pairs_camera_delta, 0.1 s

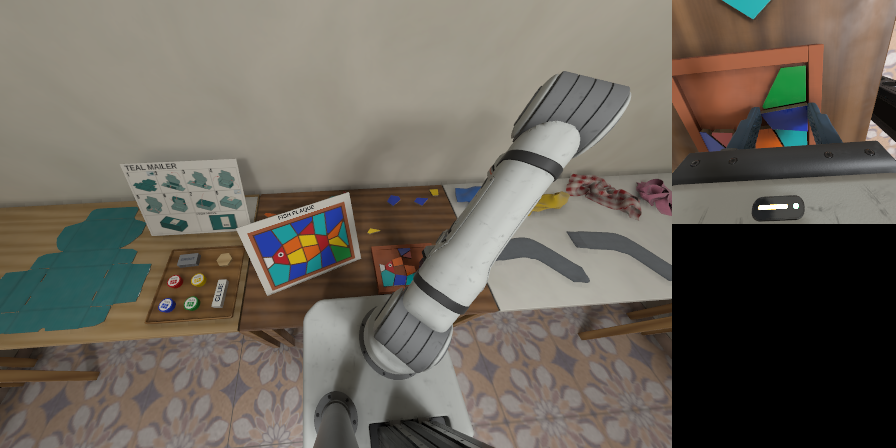R 325 183 814, 0 56 83, 6 82 -56, 56. Base. Camera 820, 0 -56 -83

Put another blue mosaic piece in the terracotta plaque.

position x=+0 y=+3 z=+5 grip=+15 | base forward=+0 left=+0 turn_left=+0.0
